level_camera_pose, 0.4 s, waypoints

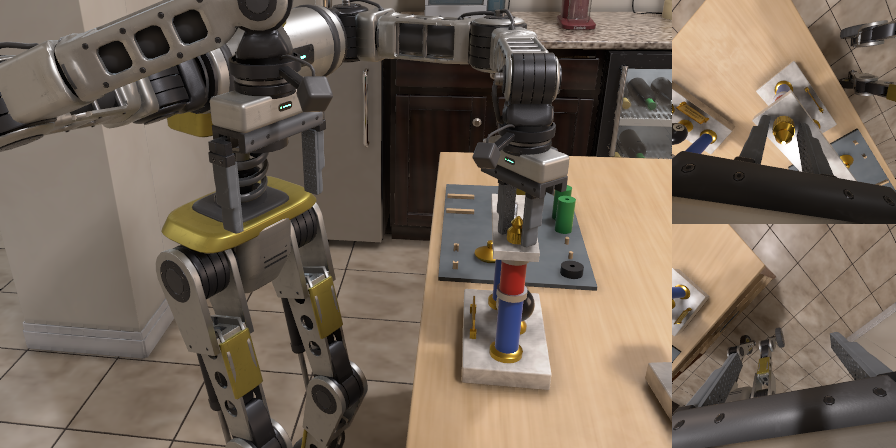R -73 302 676, 0 100 0, -65 0 -76, 110. L 233 433 846, 1 100 0, -50 0 87, 35. Camera 668, -1 44 90, 100 3 0
R482575419500600500435500424110 L558608462501600500450500587035

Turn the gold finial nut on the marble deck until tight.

L558608461500600501402500519035
